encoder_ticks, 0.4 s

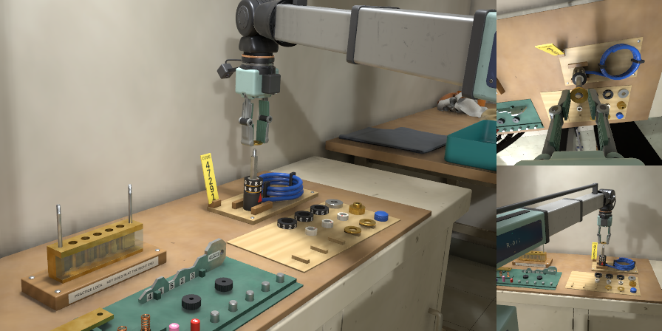R joints 23 92 195 192 0 -92 -17, 830 -328 161, 0 0 -100, -10 -100 0, 31. Torso joints 600. Base. Camera 159 579 412, 58 -77 -27, -79 -61 4
2306,3096,195,192,2045,998,1853,31,600,0,0,2048

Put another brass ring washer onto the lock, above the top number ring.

2306,3092,195,192,2045,1003,1854,22,600,0,0,2048
